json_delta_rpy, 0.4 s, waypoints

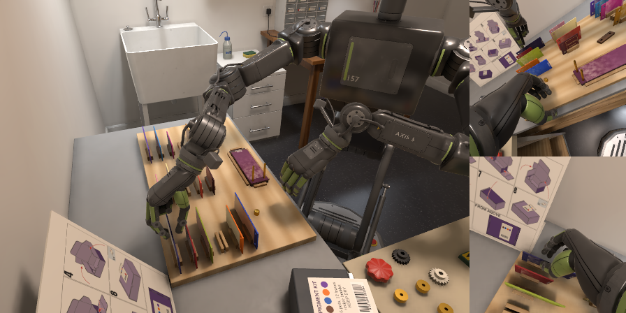R 722 -266 98, 23 21 -95, 76 -65 3, 13, tips 15 33 124, 24 61 125, 6 61 125, -10 41 66, -21 39 60. L 430 -89 88, -9 -11 -99, -80 61 0, 35, tips 15 -22 125, 21 -71 125, 4 -72 126, -12 -73 122, -27 -75 109. Base. Camera 1046 66 618, -71 -39 -59, -48 88 0

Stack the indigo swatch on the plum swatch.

{"right": {"position": {"x": -0.8, "y": -1.1, "z": -22.3}, "rotation": {"roll": 0.0, "pitch": 0.1, "yaw": 0.0}, "thumb": {"thumb_x": -0.1, "thumb_y": -0.7, "thumb_z": 0.1}, "index": {"index_x": 0.0, "index_y": -0.3, "index_z": 0.0}, "middle": {"middle_x": 0.0, "middle_y": 0.0, "middle_z": -0.3}, "little": {"little_x": 0.2, "little_y": 0.0, "little_z": 0.1}}, "left": {"position": {"x": 0.1, "y": 0.0, "z": -0.1}, "grip": 0.37, "thumb": {"thumb_x": 0.1, "thumb_y": 0.3, "thumb_z": 0.1}, "index": {"index_x": 0.0, "index_y": -0.3, "index_z": 0.4}, "middle": {"middle_x": 0.0, "middle_y": 0.1, "middle_z": 0.0}, "ring": {"ring_x": 0.0, "ring_y": -0.3, "ring_z": 0.0}, "little": {"little_x": 0.1, "little_y": 0.1, "little_z": 0.0}}, "base": {"forward": -0.1, "left": -0.1, "turn_left": 0.0}}
